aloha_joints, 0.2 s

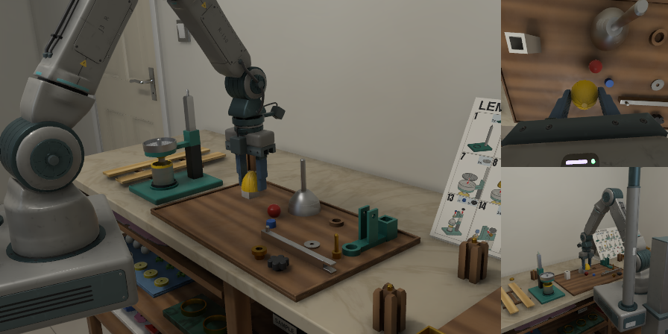R joints -15 28 3 118 -3 34 -3, 482 134 95, 1 0 -100, 39 -92 0, 48. Torso joints 575. Camera 77 -929 486, 34 89 -30, 93 -37 -6
[-0.259, 0.484, 0.058, 2.051, -0.045, 0.600, -0.054, 0.44, 0.575]

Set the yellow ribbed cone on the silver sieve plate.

[-0.377, 0.445, 0.061, 2.048, -0.043, 0.642, 0.080, 0.39, 0.575]
